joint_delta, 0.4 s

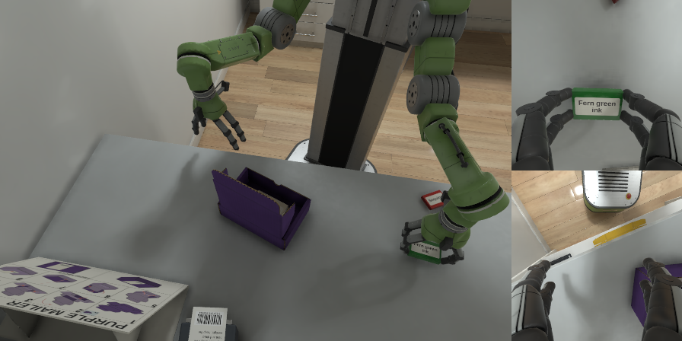R joints 10 -24 66 66 134 141 28, 448 -229 895, 0 14 -99, 0 99 14, 126, tips 19 -75 146, 18 76 146, -18 76 146, -18 -75 146. L joints 29 -6 46 62 46 -128 -59, 457 403 848, 0 0 -100, -23 97 0, 69, tips 18 44 146, 18 -42 146, -18 -42 146, -18 43 146. Torso joints 753. Base. Camera 929 237 1643, -47 -33 -82, -53 84 -3

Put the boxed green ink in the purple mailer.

Rt500500500i500500500m500500500 L499496526496522467522485t500485498i500522496m500522497r500477497 B500500500
